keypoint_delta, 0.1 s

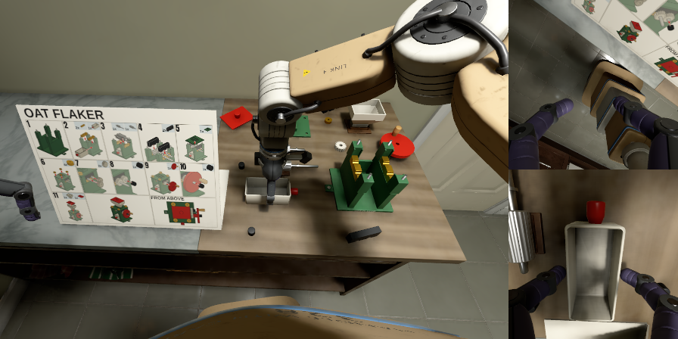R 42 527 333, 0 100 1, -3 1 -100, 62, tips 0 -40 146, 0 39 146. L -362 321 136, 0 100 0, 82 0 57, 45, tips 0 31 146, 0 -31 146. Base. Camera 576, 0 80 60, 100 0 0

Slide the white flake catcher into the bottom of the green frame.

R500476500500501505499501496t500500500i500500500 L500500500504500502497500497t500501500i500500500 B500500500
